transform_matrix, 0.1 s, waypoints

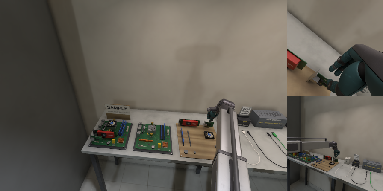R 849 -311 92, -1 1 -100, 100 -10 -1, 15, tips 15 32 122, 24 63 123, 6 63 123, -8 31 78, -18 32 71. Base. Camera 44 171 782, 85 1 -52, 2 -100 0
matrix: 0.099 0.995 -0.005 0.849 0.995 -0.098 0.006 -0.311 0.006 -0.006 -1.000 0.092; gripper: 0.015; thumb: 0.015 0.032 0.122; index: 0.024 0.063 0.123; middle: 0.006 0.063 0.123; ring: -0.008 0.031 0.078; little: -0.018 0.032 0.071
base: 0.000 0.000 0.000

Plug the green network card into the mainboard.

matrix: 0.099 0.995 -0.005 0.849 0.995 -0.098 0.007 -0.311 0.006 -0.006 -1.000 0.080; thumb: 0.015 0.033 0.122
